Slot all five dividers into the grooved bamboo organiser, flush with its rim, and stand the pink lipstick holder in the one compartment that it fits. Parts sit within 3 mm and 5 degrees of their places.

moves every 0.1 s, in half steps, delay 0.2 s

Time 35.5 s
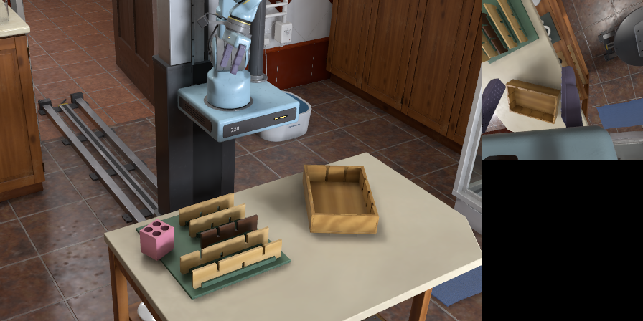C530 R495673676470592474467515593072e500599766

hold
B505500500
B518500500
B533500500
B544500500
B546500500
B538500500
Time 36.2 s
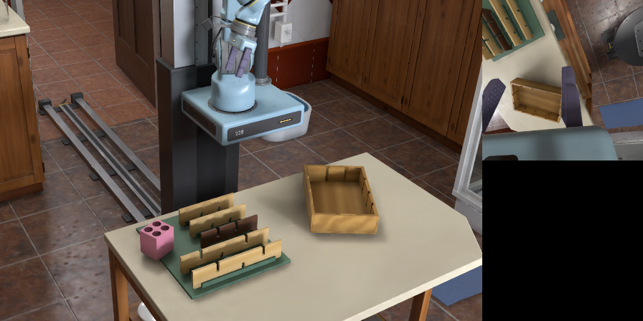C530 R500673668470592474467515593072e503599760

B523500500
hold
hold
hold
hold
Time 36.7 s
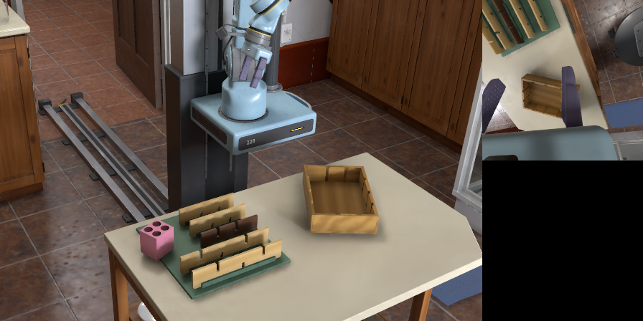C530 R507673656470592474467515593072e512599745

hold
R497516484501498502500
R498534465501496504494
R496554443502494506500
R494566431502492506490
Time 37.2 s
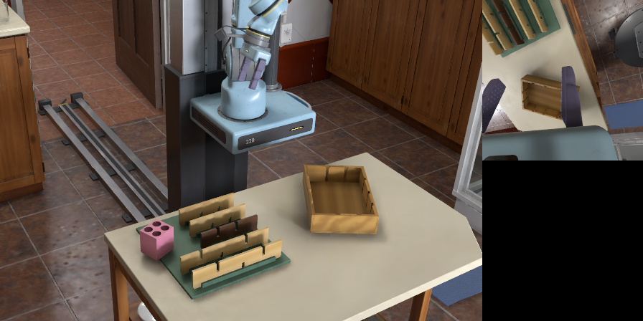C530 R507675654469591474466515593072e512599744

R495574424504492505500
R494578421504492507496
R492580417502490508500
R492580417502490508496
R492580417502492508500
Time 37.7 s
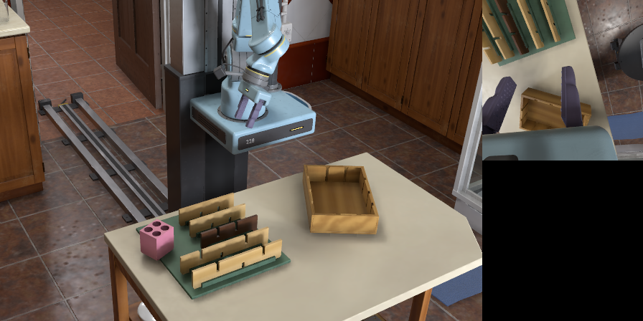C530 R505694634465590475458509591057e514604719

R494580416502490508496
R494580416502490508500
R493578419502492508497
R494576423504492507500
R494568431504494505500
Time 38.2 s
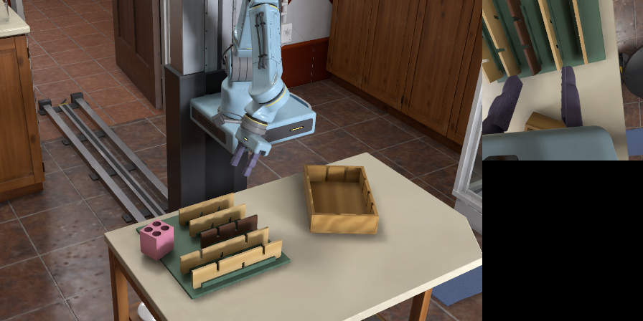C530 R503716612461589475451503587047e518619692

R495552447501496502500
R498536463
R499518482
hold
hold
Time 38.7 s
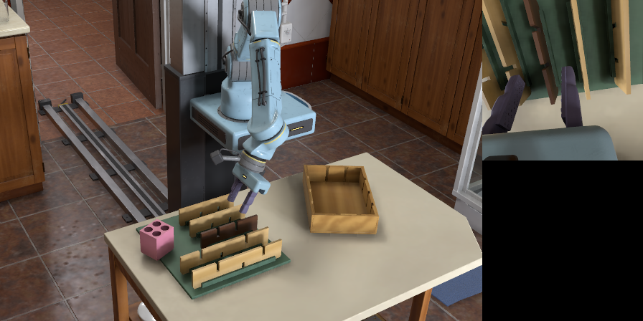C530 R502731597459588475447500585046e519635675

hold
hold
R499514488500500500490
R495530474501500502474
R489548464501498502500
R489552462498498501478
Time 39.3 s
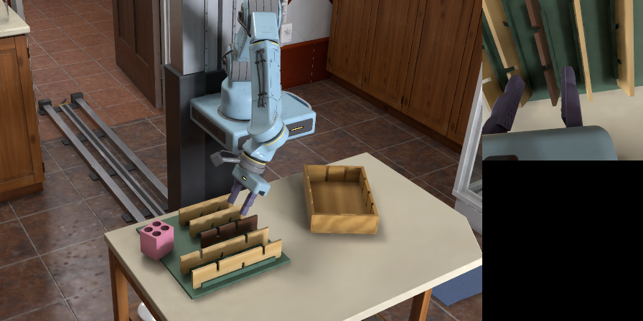C530 R502732596459588475447500585045e519637673

R489544468
R491532478
R495516491
R499504498
hold
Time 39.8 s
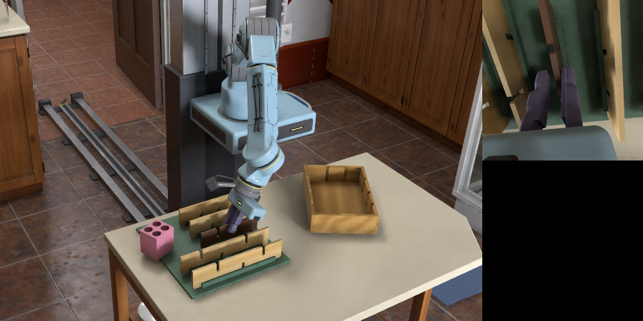C530 R499744588459587474447500585014e518649665

R500500500500500500485
R500500500
hold
hold
hold
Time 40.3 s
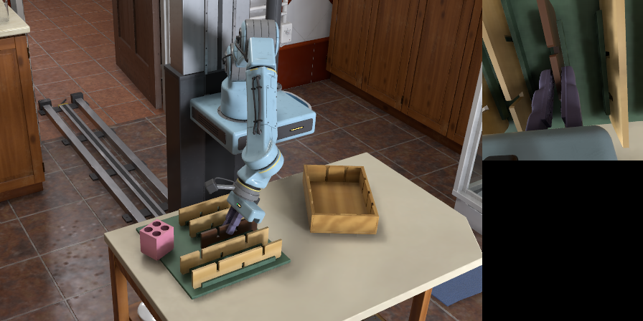C530 R499744587459587474447500585006e518649665

hold
hold
hold
R500476500
R500448500
R505418503498494501500
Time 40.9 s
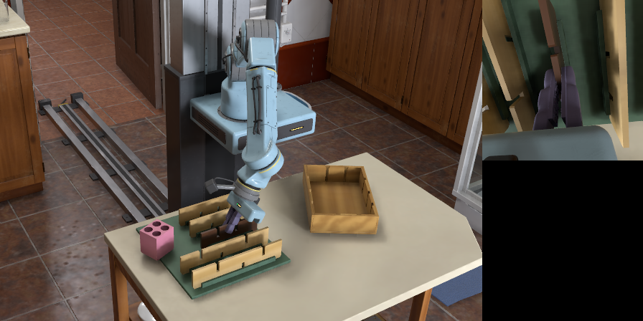C530 R499744587459587474447500585005e518649665

R514408506498486499500
R535420513494466500500
R554448520489446499500
R566476525486434502500
R564492527486434502500
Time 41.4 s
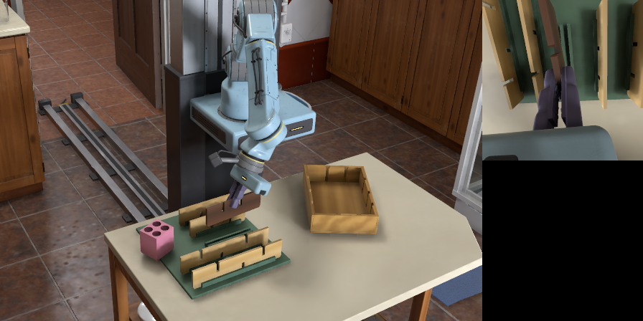C530 R503725589463587467436502577005e516636674

R569500528487434504500
R567500529488436503500
R563502530491442505500
R554502528493450506500
R558500527493450506500e569498522
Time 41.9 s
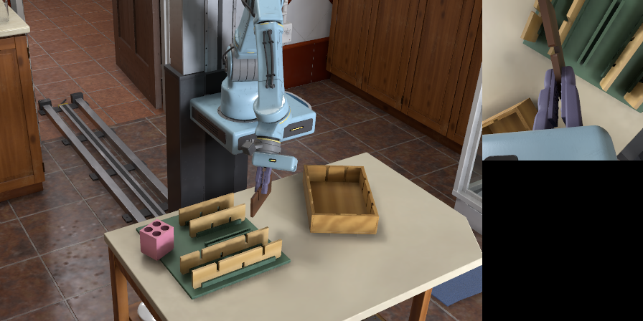C530 R521721596490580441403506525005e521625685

R563500530494442508500e543496519
R565500531496438509500e521494515
R573502537499434511500e506494513
R571502538501434512500
R567502539503436512500
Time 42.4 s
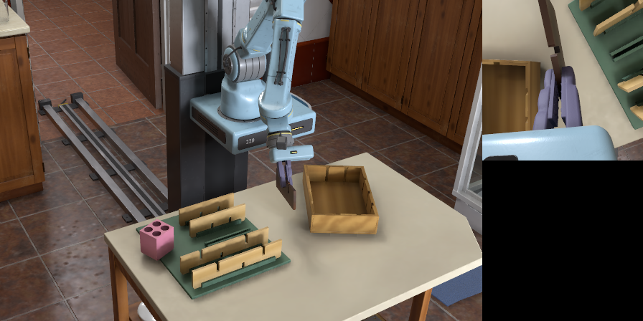C530 R538722604517577438404498472005e537623691

R567504539507436510500
R567504539509434510500
R565504537509434510500
R566504539511434509500
R563506538512436507500
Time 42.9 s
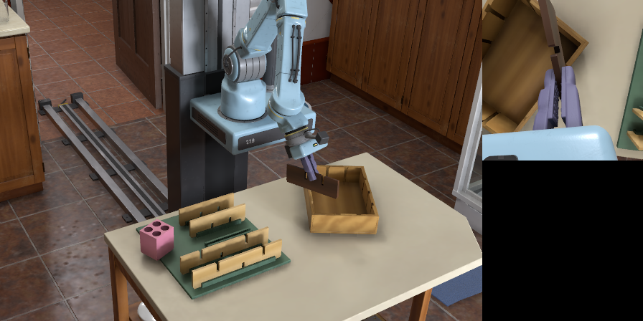C530 R556722615541582460439492421005e537622693

R561512537512440505500
R551518533509450504500
R541526526507466502500
R527524515504482501500
R512514507
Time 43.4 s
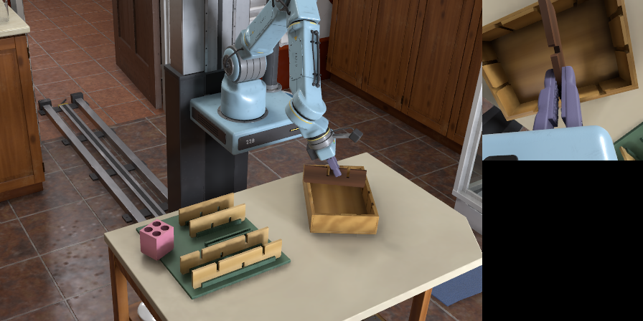C530 R573725626548587494492498400005e542627690

R502504501500498500500
hold
hold
R502508499498500501500
R502516499498498501500
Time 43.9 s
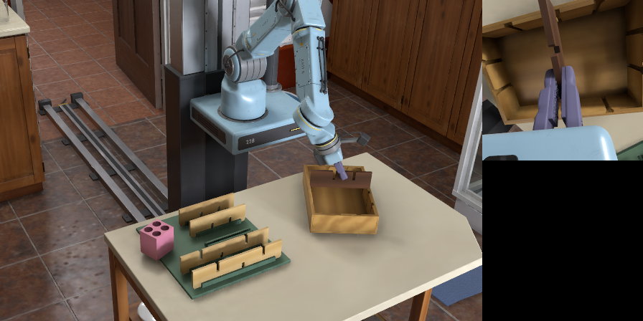C530 R576729628548588500500500400005e544629688

R502518499498498501500
R500514500
R500514500
R500518500
R500520500
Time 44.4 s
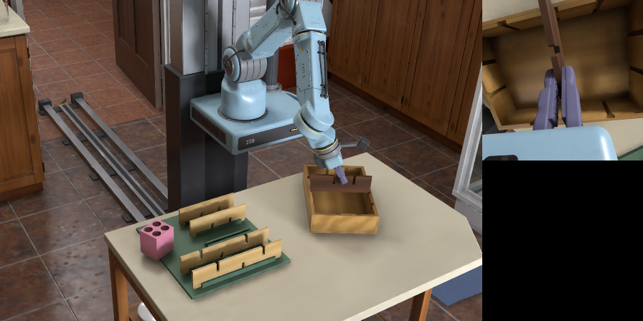C530 R577732627548588499501498400005e545631687

R500522500
R500524500
R500524500
R498524501
R500524500
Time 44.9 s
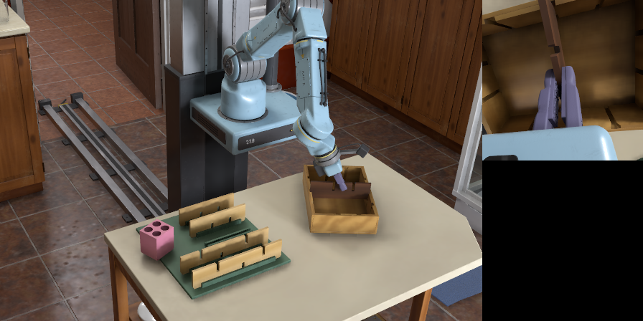C530 R577738627548588499501499400005e545634684

R500522500
R500520500
R500512500
hold
R500502500
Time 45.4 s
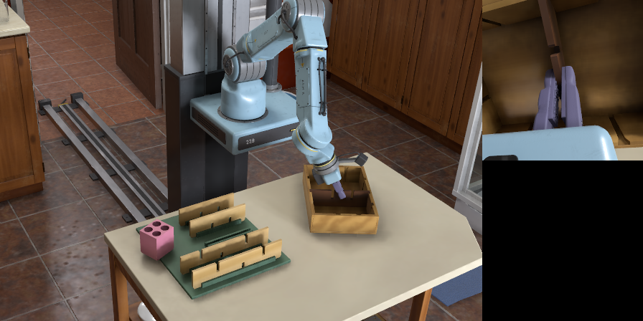C530 R577744627548588499501498400005e546637681

hold
R500502500500500500510
hold
hold
hold
R500496500
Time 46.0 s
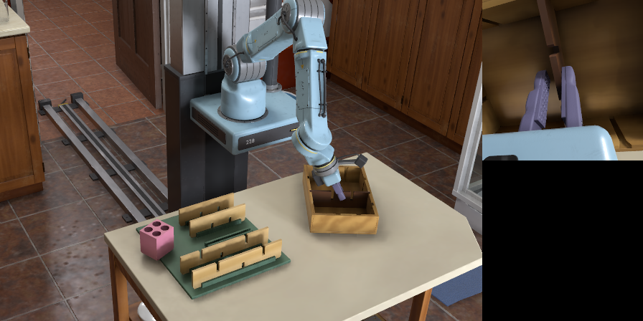C530 R577745627548588499501498400016e546638681

R499476498
R498450494500502500500
R493424490500508500500
R485412484500520500505
R459428468500548500500
R438456451500572500508
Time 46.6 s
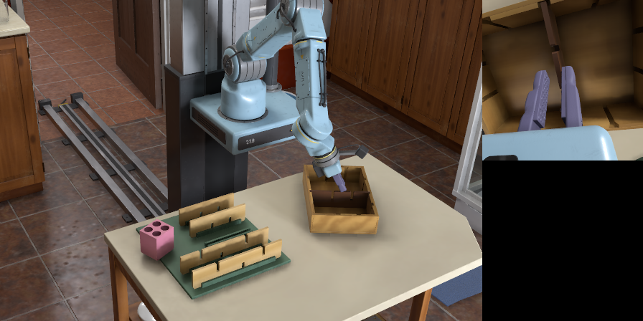C530 R576735626548588498499498400016e545633685

R427482444499582498500
R426496445499584498504
R424502445500584500500
R422502448500584500503
R423502450498582501500
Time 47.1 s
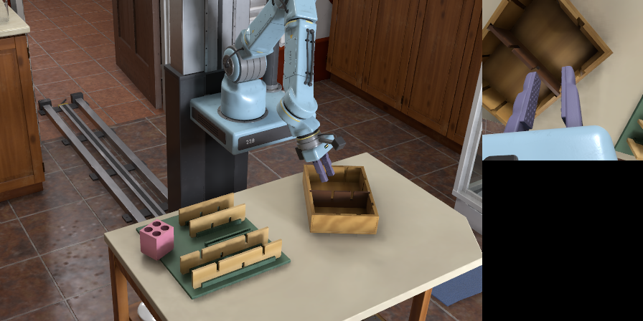C530 R560724614539587470440499420028e542626691

R423504450498582501504
R428504454498576501500
R434502459499570502500
R434502461499568502503e578568483
R437502462499568502500e588590479
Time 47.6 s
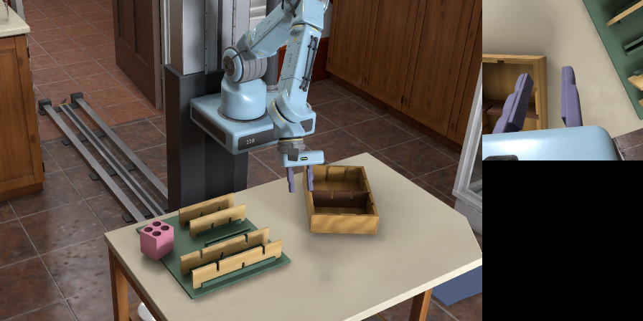C530 R539724600508587451401500484035e550631689

R437502462499568502504e581610472
R439502463498564501500e558616464
R440502465498564501500e531610458
R437506464499562502503
R428514459499564502500
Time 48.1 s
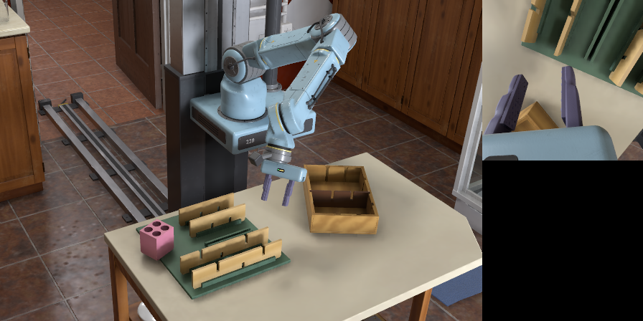C530 R522724590477587455411500546042e569656682

R426520459499558502500
R443522469498536501500
R467518478498516501500
R485510490
hold
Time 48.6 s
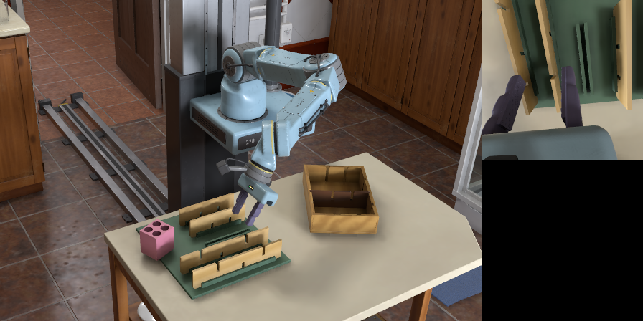C530 R505728580457586472445500583045e562675668

hold
hold
R499518490500500500491
R498536480500500500475
R494552471500498500500
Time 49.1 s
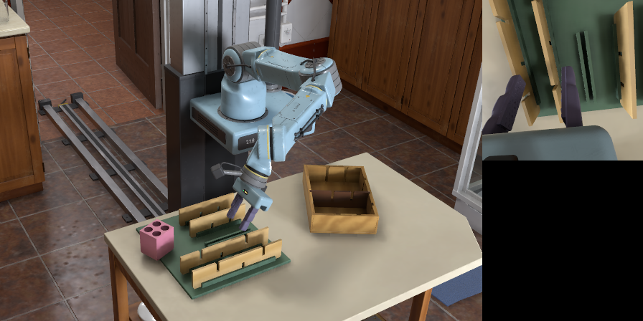C530 R503730579456586473446500584045e560677667

R489556470500498500482
R490548474
R492534479
R495516489
hold
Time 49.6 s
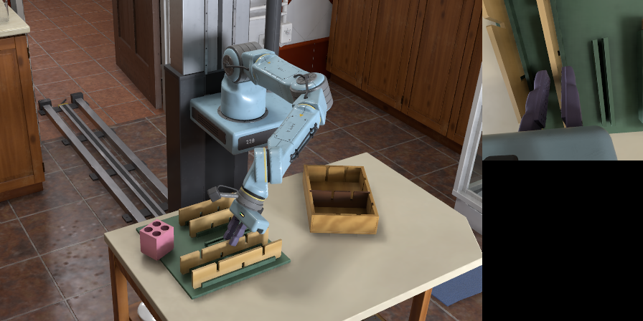C530 R501742572457586473446499584015e553686661

hold
R501500502500500500485
hold
hold
hold
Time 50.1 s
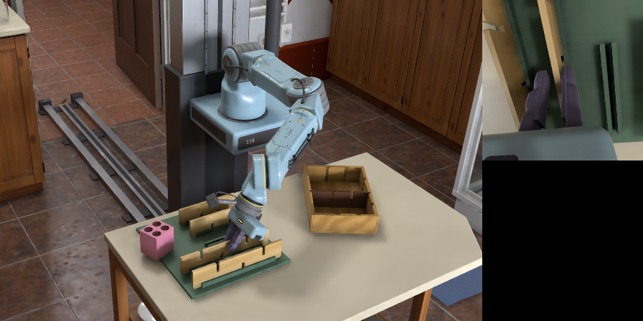C530 R500744571457586472446500584015e552688660

hold
hold
hold
hold
R500476500
R500450500
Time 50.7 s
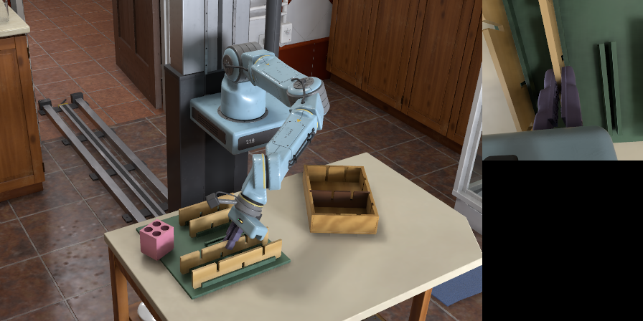C530 R500744571457586472446500584005e552688660

R505422503500498500500
R513408509500494500500
R539420533500484500500
R564448556500472500500
R583476572500464500500
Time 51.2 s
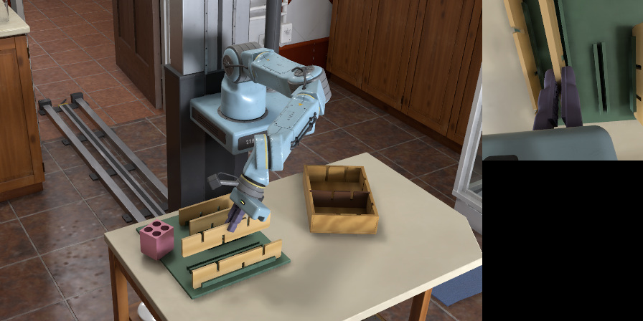C530 R502729572457586471444500583005e553679663

R587494579502462499500
R589504578502462499500
R592504579500462500500
R587502579500462500500e554452584
R589502578502462499500e544452585
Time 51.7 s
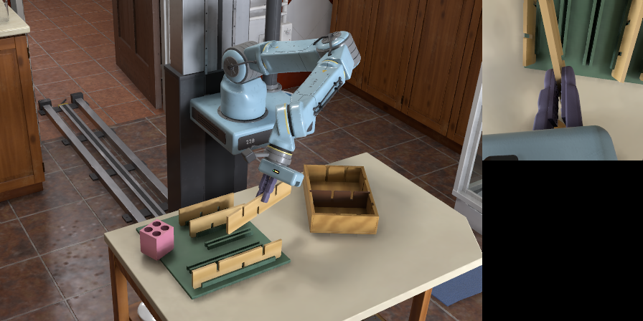C530 R523722590469586459421500561005e574662683

R589502576502462499500
R589502578500462500500
R590502580500460500500
R587504579502462499500
R581510572502466499500
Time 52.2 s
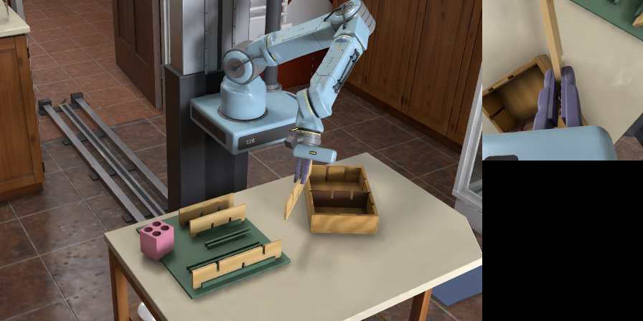C530 R547723612485586451404500529005e584647706

R573518564500470500500e507478554
R551526546500480500500
R529528529
R512518513500498500500
hold
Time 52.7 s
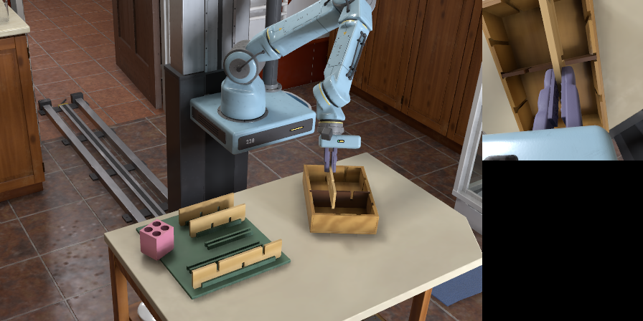C530 R568727630500586449400500500005e586639723

hold
hold
R504506501
R507514502501500502500
R504516501
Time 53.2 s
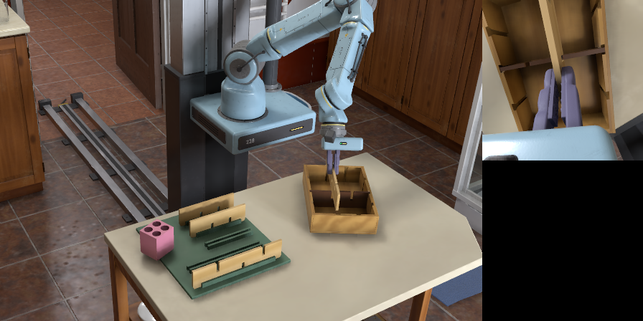C530 R569729632500586449400500499005e587639723

R502514499
R500516500
R500518500
R500520500
R498522501
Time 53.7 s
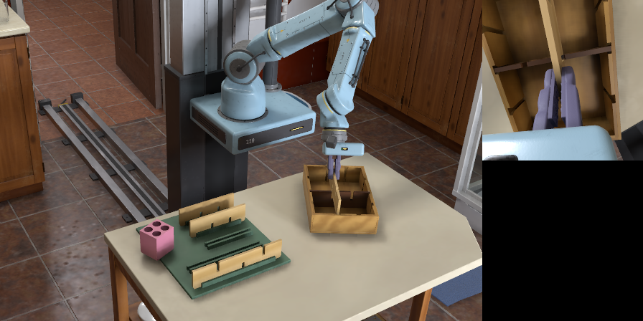C530 R570733632500586449400499499005e588642722

R498522501
R500522500
R500522500
R500522500
R500522500
